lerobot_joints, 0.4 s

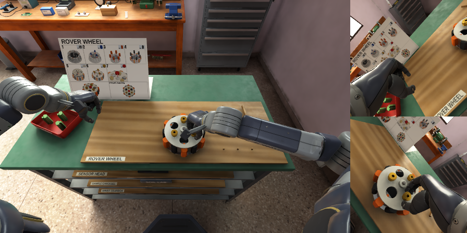R joints 45 67 -99 113 36 -68 53, 449 -76 94, -1 -1 -100, 93 38 -1, 27, tips 16 26 124, 23 68 125, 6 68 125, -10 43 56, -22 42 51. L joints 79 82 -90 109 72 -57 17, 474 296 173, 0 0 -100, -96 26 0, 17, tips 15 -25 124, 15 -69 126, 6 -43 74, -10 -40 66, -21 -39 59. Torso joints 603. Base. Head 0 52. Camera 108 0 637, 61 0 -79, 0 -100 0
{"right_j1.pos": 44.8, "right_j2.pos": 66.5, "right_j3.pos": -98.9, "right_j4.pos": 113.1, "right_j5.pos": 36.4, "right_j6.pos": -67.6, "right_j7.pos": 52.9, "right_grip.pos": 29, "right_thumb_x.pos": 16.3, "right_thumb_y.pos": 25.5, "right_thumb_z.pos": 124.4, "right_index_x.pos": 23.4, "right_index_y.pos": 67.8, "right_index_z.pos": 124.9, "right_middle_x.pos": 5.6, "right_middle_y.pos": 68.2, "right_middle_z.pos": 125.4, "right_ring_x.pos": -9.8, "right_ring_y.pos": 43.1, "right_ring_z.pos": 56.2, "right_little_x.pos": -21.9, "right_little_y.pos": 41.9, "right_little_z.pos": 51.2, "left_j1.pos": 79.4, "left_j2.pos": 82.4, "left_j3.pos": -89.6, "left_j4.pos": 109.3, "left_j5.pos": 72.4, "left_j6.pos": -57.0, "left_j7.pos": 17.3, "left_grip.pos": 17, "left_thumb_x.pos": 14.6, "left_thumb_y.pos": -24.8, "left_thumb_z.pos": 124.0, "left_index_x.pos": 15.4, "left_index_y.pos": -69.3, "left_index_z.pos": 125.8, "left_middle_x.pos": 6.1, "left_middle_y.pos": -43.4, "left_middle_z.pos": 74.3, "left_ring_x.pos": -10.0, "left_ring_y.pos": -40.4, "left_ring_z.pos": 66.0, "left_little_x.pos": -21.5, "left_little_y.pos": -39.0, "left_little_z.pos": 59.5, "t1.pos": 602.7, "forward.pos": 0.0, "left.pos": 0.0, "turn_left.pos": 0.0, "pan.pos": 0.1, "tilt.pos": 52.0}

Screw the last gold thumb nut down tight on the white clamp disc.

{"right_j1.pos": 48.4, "right_j2.pos": 77.3, "right_j3.pos": -102.0, "right_j4.pos": 103.2, "right_j5.pos": 77.4, "right_j6.pos": -44.8, "right_j7.pos": -4.3, "right_grip.pos": 31, "right_thumb_x.pos": 15.9, "right_thumb_y.pos": 25.0, "right_thumb_z.pos": 123.9, "right_index_x.pos": 23.4, "right_index_y.pos": 68.8, "right_index_z.pos": 125.4, "right_middle_x.pos": 6.1, "right_middle_y.pos": 69.2, "right_middle_z.pos": 125.4, "right_ring_x.pos": -9.7, "right_ring_y.pos": 40.0, "right_ring_z.pos": 64.5, "right_little_x.pos": -21.1, "right_little_y.pos": 39.3, "right_little_z.pos": 58.7, "left_j1.pos": 79.3, "left_j2.pos": 82.4, "left_j3.pos": -89.7, "left_j4.pos": 109.3, "left_j5.pos": 72.3, "left_j6.pos": -57.0, "left_j7.pos": 17.3, "left_grip.pos": 17, "left_thumb_x.pos": 14.5, "left_thumb_y.pos": -24.9, "left_thumb_z.pos": 124.0, "left_index_x.pos": 15.3, "left_index_y.pos": -69.0, "left_index_z.pos": 125.7, "left_middle_x.pos": 6.0, "left_middle_y.pos": -43.5, "left_middle_z.pos": 74.6, "left_ring_x.pos": -10.1, "left_ring_y.pos": -40.5, "left_ring_z.pos": 66.0, "left_little_x.pos": -21.3, "left_little_y.pos": -39.1, "left_little_z.pos": 60.0, "t1.pos": 603.4, "forward.pos": 0.0, "left.pos": 0.0, "turn_left.pos": 0.0, "pan.pos": 0.2, "tilt.pos": 52.0}
